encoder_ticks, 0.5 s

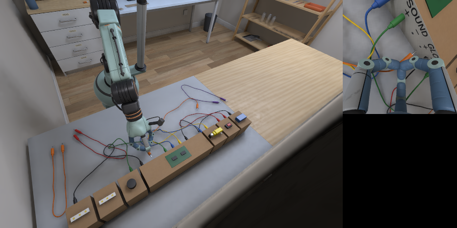R joints 12 10 93 15 36 44, 607 -90 48, 47 1 -88, 38 -90 19, 1, tips 0 -8 134, 8 4 130, -6 7 135. Torso joints 25. Base. Camera 885 -189 636, -50 38 -78, 54 84 6
2184,2162,3108,2215,2460,2546,1,0,-8,134,8,4,130,-6,7,135,25,0,0,2048

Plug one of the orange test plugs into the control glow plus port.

2181,2175,3089,2192,2467,2562,0,0,0,129,5,3,128,3,-2,127,25,0,0,2048
